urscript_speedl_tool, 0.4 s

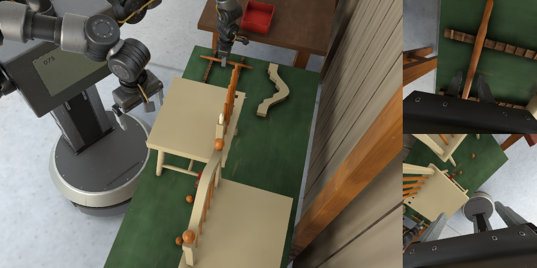R -154 841 565, 0 100 0, -75 0 -66, 110. L 121 1351 1205, 0 100 0, -28 0 -96, 34. Base. Camera 1375, 1 86 51, 100 -1 0

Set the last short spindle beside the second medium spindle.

speedl(in_tool([0.000, 0.000, 0.000, 0.00, 0.00, 0.00]), a=5) # right
rq_move(0) # right
speedl(in_tool([0.000, 0.000, 0.013, 0.00, 0.00, 0.00]), a=5) # left
rq_move(255) # left
set_base([0.000, 0.000, 0.000])
